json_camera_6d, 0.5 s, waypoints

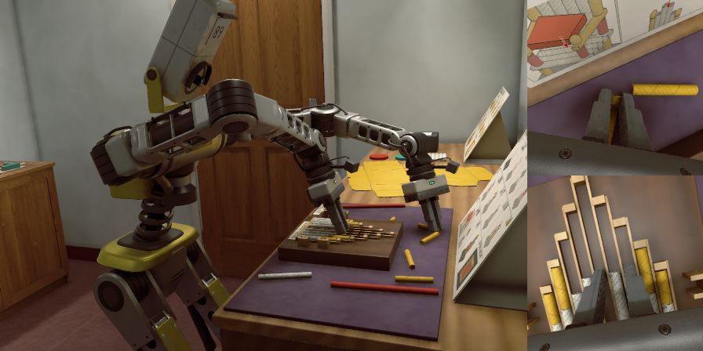R 183 121 1168, 38 92 8, -38 23 -90, 21. L 424 126 1235, 24 97 -8, -85 17 -50, 11. Base. Camera 457, -6 -97 -23
{"right": {"position": [0.183, 0.121, 1.168], "rotation": [0.846, -0.306, -0.437, -0.378, 0.233, -0.896], "gripper": 0.021}, "left": {"position": [0.424, 0.126, 1.235], "rotation": [0.468, -0.182, -0.865, -0.851, 0.169, -0.497], "gripper": 0.011}, "base": [0.000, 0.000, 0.000]}

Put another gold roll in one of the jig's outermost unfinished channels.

{"right": {"position": [0.182, 0.113, 1.164], "rotation": [0.847, -0.306, -0.436, -0.378, 0.232, -0.896], "gripper": 0.021}, "left": {"position": [0.424, 0.116, 1.234], "rotation": [0.475, -0.176, -0.862, -0.847, 0.174, -0.502], "gripper": 0.009}, "base": [0.000, 0.000, 0.000]}
